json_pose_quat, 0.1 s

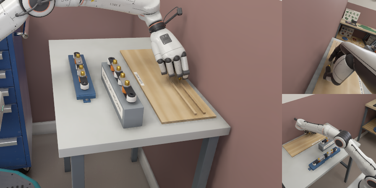R 855 7 874, 35 -3 -94, 0 -100 3, 11, tips 24 44 155, 25 89 157, 8 62 106, -14 57 94, -30 55 85. Base. Camera 373 -928 1392, 28 81 -51, 96 -28 8
{"arm": {"position": [0.855, 0.007, 0.874], "rotation": [0.017, 0.984, 0.002, 0.177], "gripper": 0.011, "thumb": [0.024, 0.044, 0.155], "index": [0.025, 0.089, 0.157], "middle": [0.008, 0.062, 0.106], "ring": [-0.014, 0.057, 0.094], "little": [-0.030, 0.055, 0.085]}, "base": [0.000, 0.000, 0.000]}

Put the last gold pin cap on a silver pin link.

{"arm": {"position": [0.855, 0.006, 0.862], "rotation": [0.018, 0.984, 0.002, 0.177], "index": [0.024, 0.089, 0.157], "little": [-0.030, 0.056, 0.085]}}
